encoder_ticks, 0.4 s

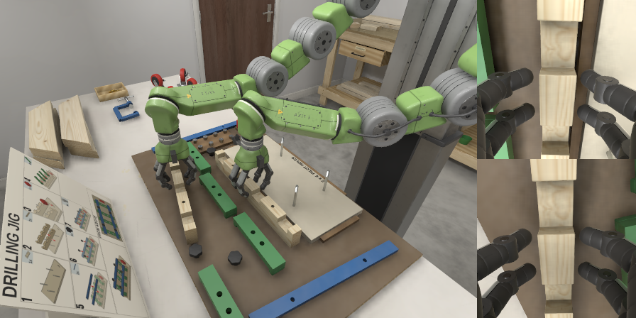R joints 3 52 -4 46 143 114 -29, 673 -234 924, 1 0 -100, -98 22 -1, 41, tips 18 -29 146, 18 28 147, -18 28 147, -18 -28 147. L joints -35 13 42 46 44 -126 80, 496 -91 923, 0 0 -100, -100 -1 0, 41, tips 18 28 147, 18 -29 146, -18 -29 146, -18 29 146. Torso joints 795. Base. Camera 828 400 1481, -40 -68 -61, -86 52 -1
2088,2642,2002,2568,3669,3346,1723,41,18,-29,146,18,28,147,-18,28,147,-18,-28,147,1650,2198,2527,2571,2552,612,2961,41,18,28,147,18,-29,146,-18,-29,146,-18,29,146,795,0,0,2048

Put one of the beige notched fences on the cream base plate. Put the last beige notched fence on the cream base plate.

2088,2644,1999,2563,3674,3338,1727,12,18,-20,146,18,19,146,-18,19,146,-18,-18,146,1650,2200,2523,2570,2550,616,2959,11,18,20,146,18,-20,145,-18,-20,145,-18,20,146,795,0,0,2048
